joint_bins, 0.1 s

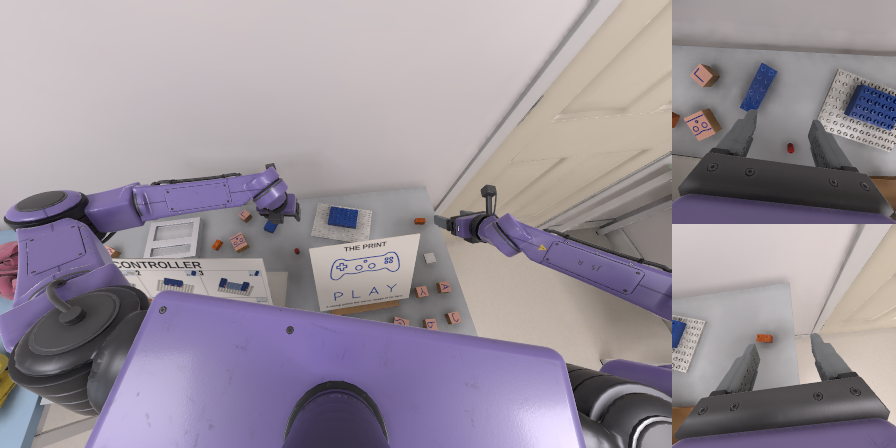R joints 98 79 48 124 26 37 46, 479 -284 106, 58 21 -79, 33 -94 0, 72. L joints 63 61 92 125 28 94 47, 418 208 102, 19 5 -98, 13 -99 -2, 72. Torso joints 793. Base. Head 8 64. Camera 111 9 728, 43 6 -90, 14 -99 0

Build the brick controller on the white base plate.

127 128 128 128 127 128 129 196 143 131 110 128 136 116 123 197 129 128 128 128 128 128
